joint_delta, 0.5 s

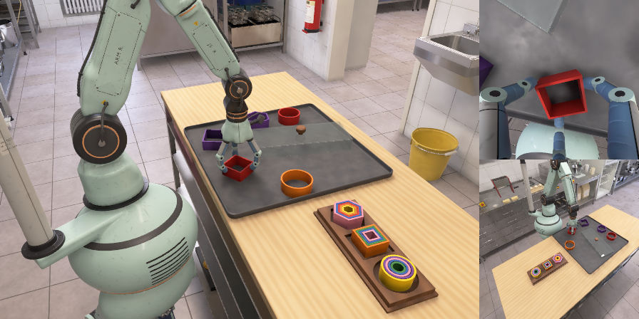R joints 111 23 131 16 30 92, -149 -343 38, 1 0 -100, -80 60 0, 79, tips 0 -48 146, 41 24 147, -41 24 146. Torso joints 272. Base. Camera -838 340 705, 58 -59 -56, -72 -70 -1

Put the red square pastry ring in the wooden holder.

R541436461461605522485t500508499i489494499m511494499 B500500500
